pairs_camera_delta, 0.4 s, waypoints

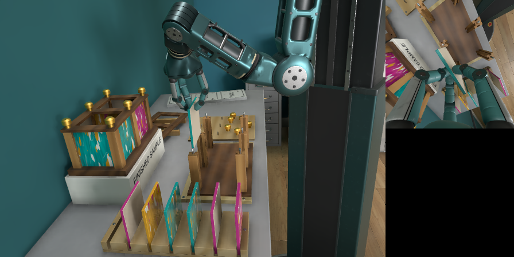R -6 -61 850, 18 84 51, 32 44 -84, 2, tips 0 -7 150, 13 7 152, -5 3 151. Base. Camera 525, -11 -91 -40

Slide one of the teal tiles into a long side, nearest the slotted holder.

position x=+1 y=+7 z=+4 grip=+10 thumb thumb_x=+0 thumb_y=+15 thumb_z=-10 index index_x=-25 index_y=-15 index_z=-18 middle middle_x=+23 middle_y=-14 middle_z=-19 | base forward=+0 left=+0 turn_left=+0.0
